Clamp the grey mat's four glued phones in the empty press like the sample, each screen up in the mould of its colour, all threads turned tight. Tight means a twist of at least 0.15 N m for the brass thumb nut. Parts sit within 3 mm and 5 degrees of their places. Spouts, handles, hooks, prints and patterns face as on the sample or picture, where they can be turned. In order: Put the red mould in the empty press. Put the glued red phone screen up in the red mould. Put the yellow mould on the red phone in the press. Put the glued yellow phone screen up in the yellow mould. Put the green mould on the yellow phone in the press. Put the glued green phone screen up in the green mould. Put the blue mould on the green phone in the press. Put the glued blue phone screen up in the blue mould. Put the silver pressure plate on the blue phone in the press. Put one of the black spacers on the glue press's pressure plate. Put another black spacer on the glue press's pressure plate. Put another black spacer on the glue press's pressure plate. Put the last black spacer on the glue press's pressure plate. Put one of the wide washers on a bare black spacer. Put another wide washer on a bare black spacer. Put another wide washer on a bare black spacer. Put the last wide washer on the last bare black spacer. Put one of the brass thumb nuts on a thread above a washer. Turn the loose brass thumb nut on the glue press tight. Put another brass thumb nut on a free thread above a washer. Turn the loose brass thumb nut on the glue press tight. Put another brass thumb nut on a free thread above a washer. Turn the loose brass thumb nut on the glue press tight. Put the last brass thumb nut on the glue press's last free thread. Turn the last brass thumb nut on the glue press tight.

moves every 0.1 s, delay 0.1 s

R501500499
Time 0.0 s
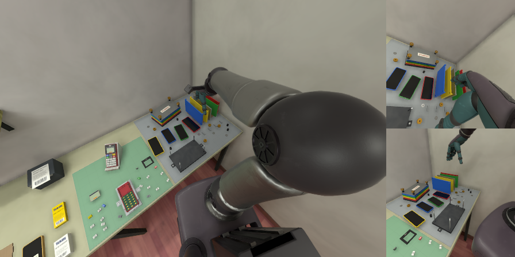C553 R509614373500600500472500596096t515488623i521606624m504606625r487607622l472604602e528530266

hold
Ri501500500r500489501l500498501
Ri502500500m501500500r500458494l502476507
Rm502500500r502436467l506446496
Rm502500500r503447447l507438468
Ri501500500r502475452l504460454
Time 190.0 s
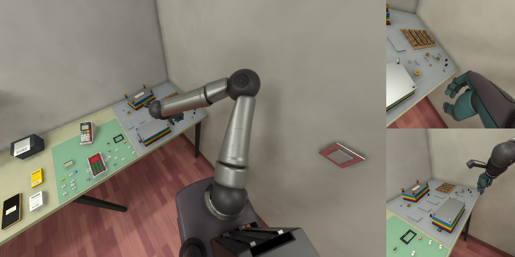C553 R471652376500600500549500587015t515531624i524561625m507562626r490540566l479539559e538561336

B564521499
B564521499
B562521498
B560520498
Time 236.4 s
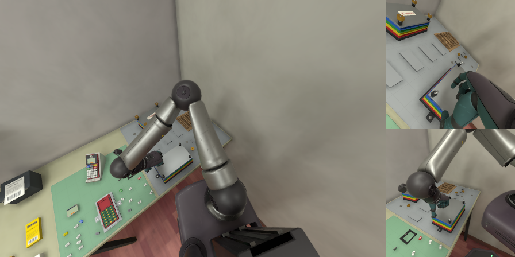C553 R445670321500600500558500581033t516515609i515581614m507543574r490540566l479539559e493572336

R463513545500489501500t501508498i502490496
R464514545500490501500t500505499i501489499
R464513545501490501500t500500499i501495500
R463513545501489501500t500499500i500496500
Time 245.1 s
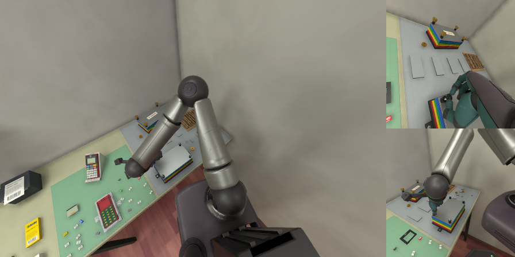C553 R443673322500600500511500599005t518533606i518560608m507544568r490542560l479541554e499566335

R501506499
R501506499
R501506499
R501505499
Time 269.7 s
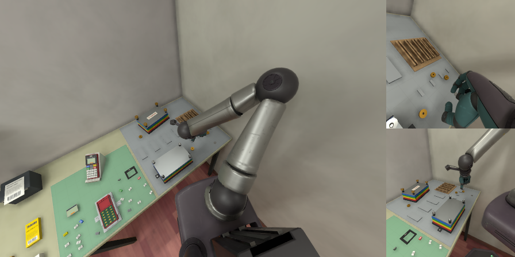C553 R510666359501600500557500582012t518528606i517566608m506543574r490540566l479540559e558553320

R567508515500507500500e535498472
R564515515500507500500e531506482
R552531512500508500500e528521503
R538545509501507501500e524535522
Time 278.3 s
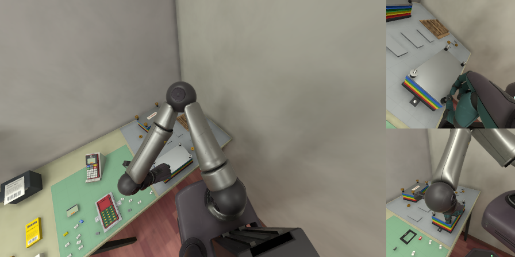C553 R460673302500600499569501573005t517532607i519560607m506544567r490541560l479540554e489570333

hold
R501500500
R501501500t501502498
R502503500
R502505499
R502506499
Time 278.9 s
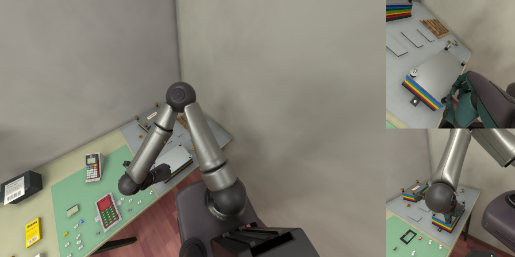C553 R460674302500600499569501573005t518532607i519560607m506544567r490541560l479540554e489570333

R501506500
R501506500
R501506500
hold
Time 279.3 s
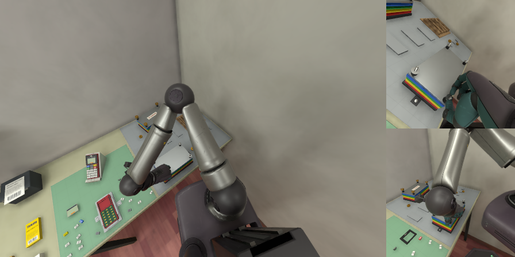C553 R460676302500600499569501573005t518532607i519560607m506544567r490541560l479540554e488572333

hold
hold
Rt500501499i500498499
Ri500499500
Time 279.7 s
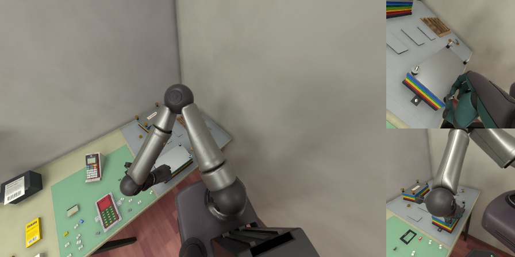C553 R460677302500600499569501573005t518532607i519560607m506544567r490541560l479540554e487572333

R502499499501500501500t500499500i500501500
Rt500497500i500503500
R502500499500500500500t500494500i500506500
R501499499t499492500i499509500m500499503r500500502l500500502
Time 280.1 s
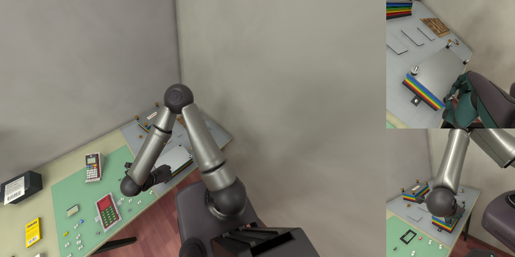C553 R460677302499600500569500573009t518529607i518563607m506544567r490541560l479540554e487572333

R501492500m500499505r500498503
R501483500t499497500i499505500m500499505r500498503
R501470499i499502500m500500504r500499503l500500502
R501463499e520479495
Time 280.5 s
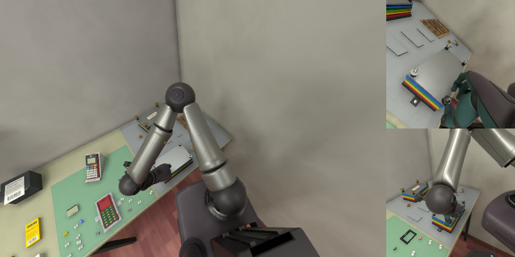C553 R460672302500600500569500573018t517523607i517570608m506543573r490539563l478540557e490568332

R501470499l500500502
Rr500501502
R501495499
hold
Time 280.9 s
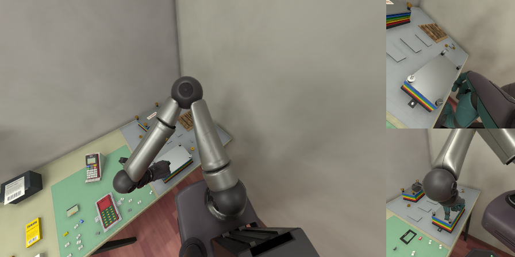C553 R460664302500600500569501573019t517523607i517570608m506543574r490540566l478540559e494564331

Rl501499501
hold
Rt500498504i499504506
Rt501489513i498514515
Rt500476517i498527516
Rt499470512i500530509
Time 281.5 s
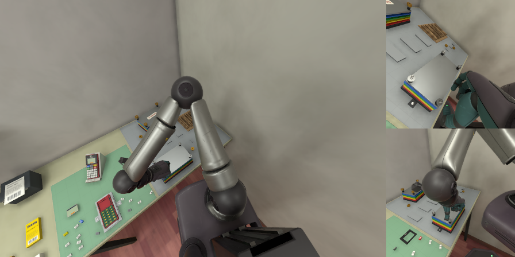C553 R460664302500600500569500573036t518513619i515585622m506543574r490540566l479539559e494564331

Rt500475504i501520502
Rt498486499i501509499
hold
hold
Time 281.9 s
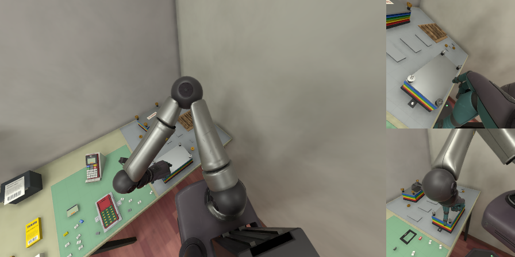C553 R460664302500600500569500573071t516489623i515605624m506543574r490540566l479539559e494564331

hold
R494502510500498500500t500510501i500495501
R486505522500496500500t500518502i500488501
R475509537500493500500i500488500
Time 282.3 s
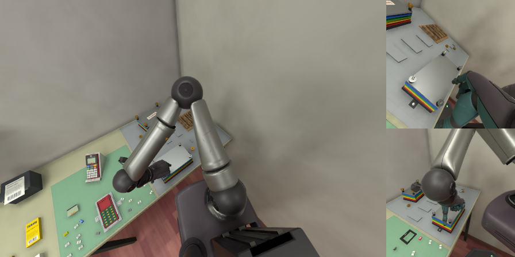C553 R457665305500600500567500574059t515496624i515598626m506543574r490540566l479539559e495565332

R467511547500490500500t500514500i500492499
R462513554500489500500t500511500i500491499
R460513556501489500500t500511500i500487500
R460514557501489501500t500511500i500487500e496521512
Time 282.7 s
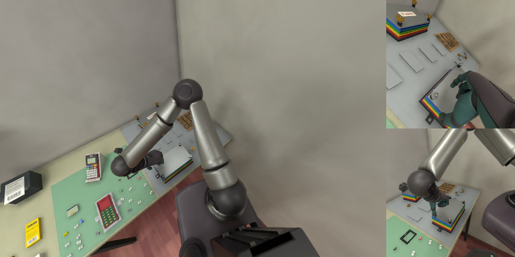C553 R445670323501600499558501581037t515512625i515584625m506543574r490540566l479539559e494570336

R459514557501488501500t500499500i500499500
R460514557501488501500t500504499i500496500m500500499r500500499l500500499
R460513557501488501500t500501500i500495500m500500501r500499500l500500501
R460513557501488501500i500495500r500499500l500500501
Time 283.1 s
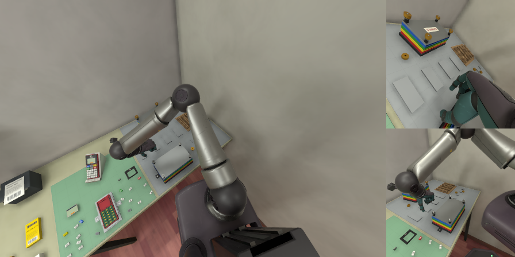C553 R430675343500600499546501589028t515517624i515577625m506543574r490540566l479539559e492578339

R459513557501488501500t500500501i500499500m500500501r500500501l500500501
R459514557501488501500t500506499i500495499m500500498r500501499l500500499
R459514557501489501500t500502500i500499500m500500499r500501500l500500499
R461516555501489501500t500504499i500496500r500500499
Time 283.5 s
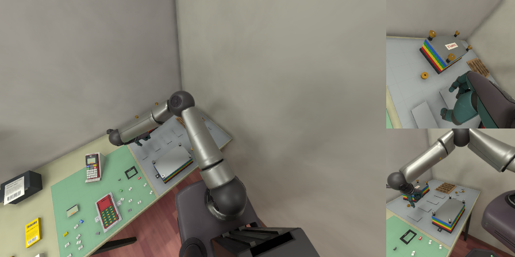C553 R416680364501600499533500594022t515521624i516572625m506543573r490540566l479539559e487587341

R464518550501490501500t500499500i500501500m500500501r500500501
R475521535501492501500
R487520518
R495514505
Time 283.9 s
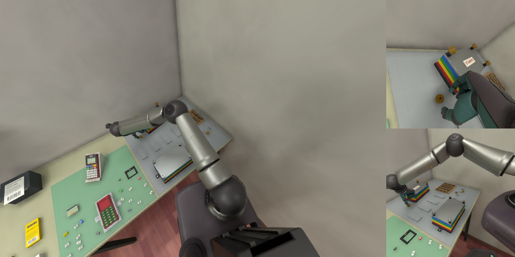C553 R406687378501600500524500597023t515521624i516573625m506543574r490540566l478539559e482597341

hold
hold
hold
R501504500500500500500
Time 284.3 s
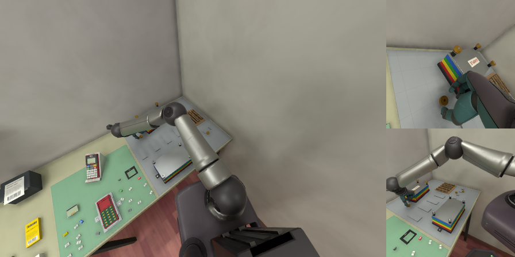C553 R405689378500600500523500597023t515520624i516573625m506543574r490540566l478539559e481598341

R500509500
R500511500
R501510499
hold
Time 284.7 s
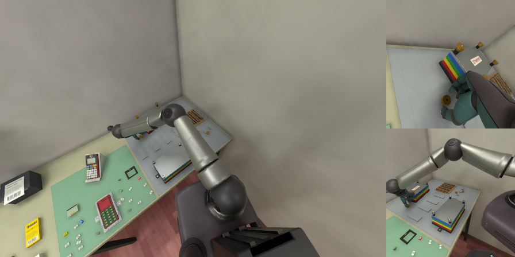C553 R405693378500600500523500597023t515520624i516573625m506543574r490540566l478539559e480601341

R501502499
hold
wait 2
Rt500504500i500497500
hold
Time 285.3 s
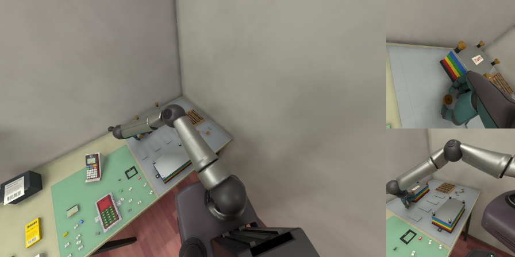C553 R405693378500600500523500597022t515521624i516573625m506543574r490540566l478539559e480601341

Rt500504500
Rt500504500i500497500
hold
Rt500503500i500497500
Rt499503500
Rt499503500i499497500
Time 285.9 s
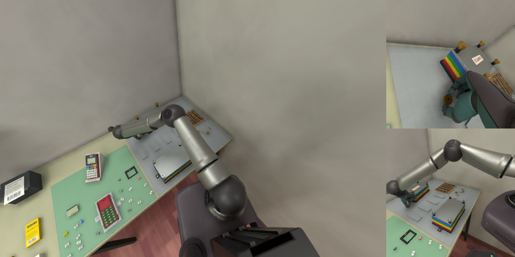C553 R405693378500600500523500597014t515527624i516568625m506543574r490540566l478539559e480601341

Rt499503500
Rt500504500i499497500
Ri500497500
Rt500499500i500496500
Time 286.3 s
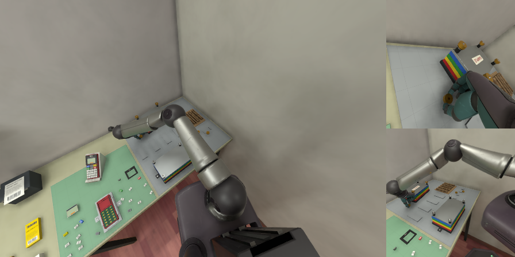C553 R405693378500600500523500597010t515530624i515566625m506543574r490540566l478539559e480601341

Rt501503499i501497499r500500499
Rt501510497i501491497m500500497r500500497l500500498
Rt502517495i502487496l501500497
Rt502517495i502486496m500500497r500500497
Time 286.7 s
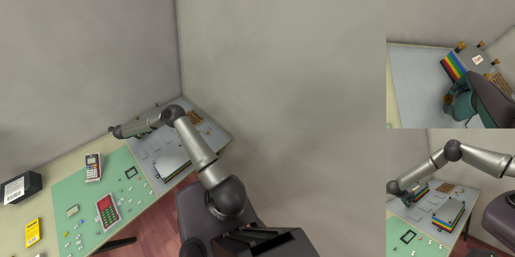C553 R405694378500600500523500597008t515531624i515564625m507544572r490540564l478539558e480601341

R502495499m500500497r500500497l501501497
R503488498500499500500i502485495m500500497r500500497
R510479487500495500500m500500497r500500497l501501498e515482505
R523472470500487500500m500500497r500500497l500500498
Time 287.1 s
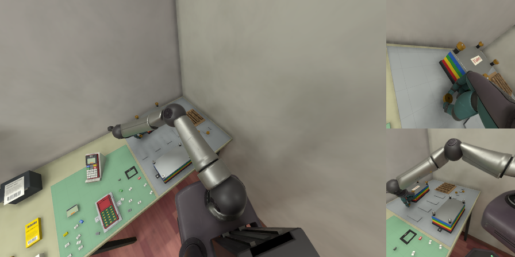C553 R406690377500600500521500598007t515532624i515564625m507544569r490540561l479540555e482598341

R535469454500480500500
R542468446500476500500m500500497r500501497l500500498
R543469443500475500500
R544470442500474500500m500500497l500501498e547453494
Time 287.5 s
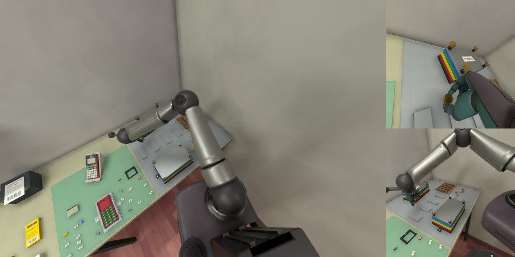C553 R418680360500600501495499600007t515532624i515564625m507544565r490541558l479540552e497581343

R544470441499474500500m500501498r499501499e547456490
R544470441499474499500e547458487
R543470442499474499500
R543470442499474499500m500501499r500501499l500501500
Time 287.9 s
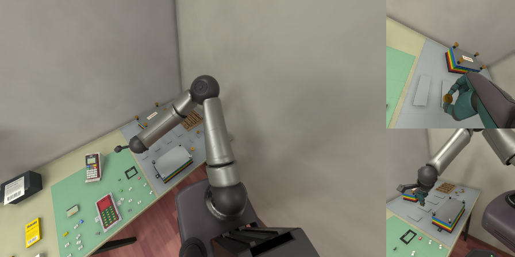C553 R433669340500600501464499593008t515532624i515564625m507545563r490542557l478541551e513565338

R537479451499478500500
R526494465500484500500
R514504481500491500500
hold
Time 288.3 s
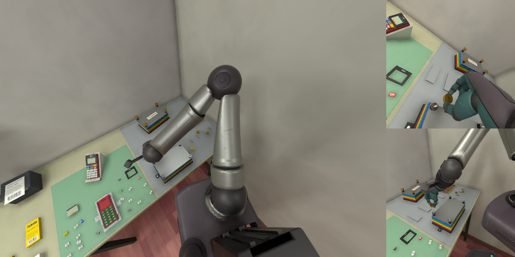C553 R443665326500600501445499583008t515532624i515564625m507545563r490542556l478542551e522557333

R502502497499499500500
hold
hold
hold
R501499499
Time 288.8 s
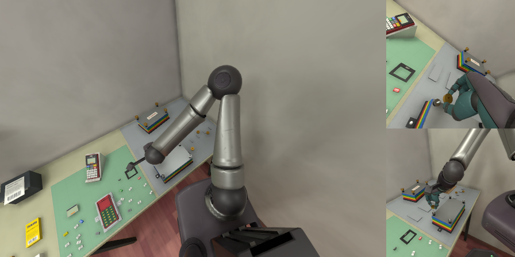C553 R443666325500600500444500583008t515532624i515564625m507545563r490542556l478542551e522557333

R501500497
R500500495
R500501493e495504503
R499501493
R499501493
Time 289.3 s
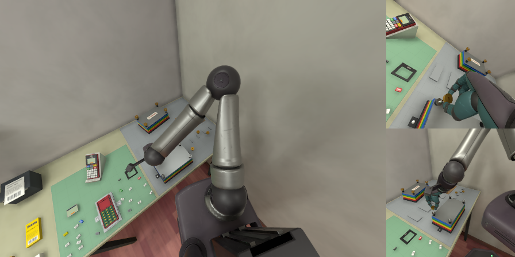C553 R443666324500600500444500583008t515532624i515564625m507545563r490542556l478542551e521558334

R499501494
R501501496
R501502498
R502503499
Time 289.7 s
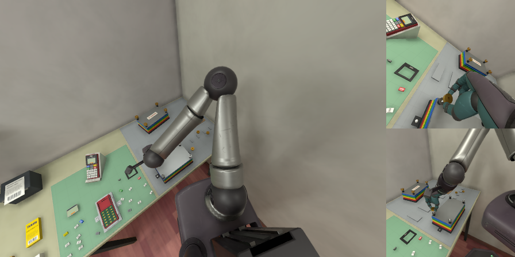C553 R443667322500600500444500583008t515532624i515564625m507545563r490542556l478542551e519559334

R501505499
R501505500
R501505499
R501505499
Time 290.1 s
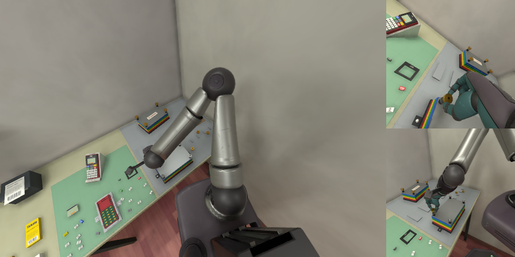C553 R443669322500600500444500583008t515532624i515564625m507545563r490542556l478542551e518560335

R502505499
R502505500
R501504500
hold
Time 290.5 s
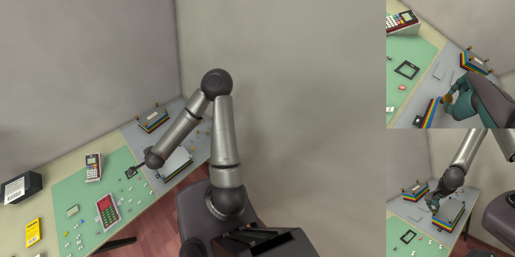C553 R443671322500600500444500583008t515532624i515564625m507545563r490542556l478542551e517562336

R501499499
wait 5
Rt501515495i502486496r500501499
Rt500507498i501493498
Rt500499500i500501500r500499500
Rt500497500i500502500r500499500
Rt500496500i500504500
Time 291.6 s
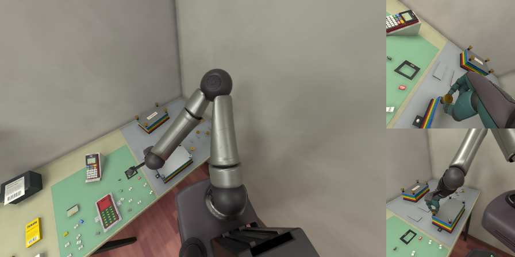C553 R443671322500600500444500583011t515530624i515566625m507545563r490542556l478542551e517561336

Rt500490500i500508500m500499503r500499502l500499502
Ri500508500m500498507r500499506l501498503
Ri500504500m500498507r500499506l501498506
Rm500499507r500499503
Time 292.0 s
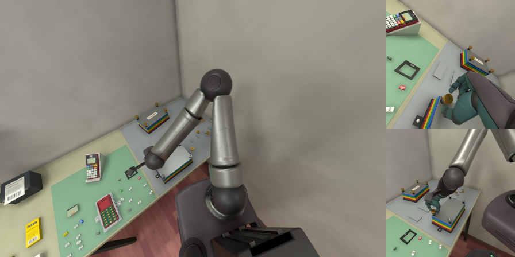C553 R443671322500600500444500583023t515521624i515574625m507543568r490541561l479540554e517561336

R502499498m499500505r500500502l500500503
R502498496r500500502l500500502
R510498495i500500501m500500502r500500502l500500502
R521498494r500500502
